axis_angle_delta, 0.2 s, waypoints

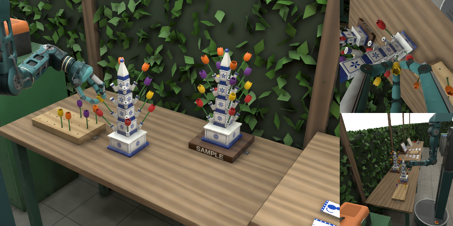R 396 -45 235, 38 -37 -85, -15 88 -46, 19, tips 0 -18 152, 16 9 152, -15 9 152. Base. Camera -505 -1069 836, 71 54 -45, 60 -80 -1

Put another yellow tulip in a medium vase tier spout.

position: 0.0 0.0 0.0; gripper: 0.4; thumb: 0.0 0.3 -0.1; index: -0.3 -0.1 -0.1; middle: 0.4 -0.2 -0.2
base: 0.0 0.0 0.0
